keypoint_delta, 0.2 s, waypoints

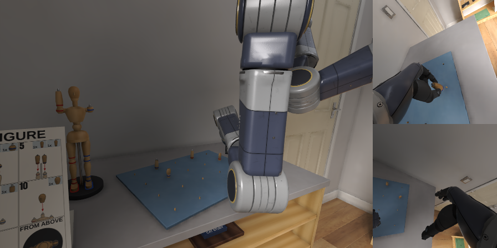R 324 25 835, 0 100 0, -19 0 98, 96, tips 15 -12 123, 21 106 124, 4 106 125, -13 107 122, -28 104 102. L 203 324 720, 0 100 1, -53 1 -85, 5, tips 15 -33 124, 15 -62 125, 7 -45 63, -10 -43 56, -22 -42 51. Base. Camera 394, 1 22 97, 100 -4 0

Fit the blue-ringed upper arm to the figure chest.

R500500500 L476481504503500503497500495t501494498i501505499m499501503r500501502l501501502 B500500500
